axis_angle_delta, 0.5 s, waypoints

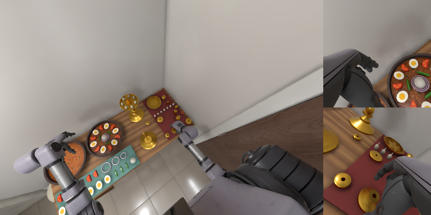R 328 -252 871, 1 5 -100, 100 5 1, 48, tips 15 4 124, 24 90 126, 5 43 74, -11 40 66, -27 38 60. L 583 362 1103, -7 -3 -100, -99 11 7, 96, tips 15 12 123, 26 -105 124, 5 -106 125, -16 -106 122, -40 -102 103. Base. Camera 210 -34 1784, 35 -24 -91, -57 -82 0

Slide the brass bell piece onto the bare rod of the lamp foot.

right position: 0.0 0.5 -1.5; gripper: 4.6; thumb: 0.0 0.1 0.0; index: 0.0 -0.2 0.0; middle: 0.0 0.1 0.0; ring: 0.0 0.1 0.0; little: 0.0 0.0 0.1
left position: 0.0 -0.1 0.0
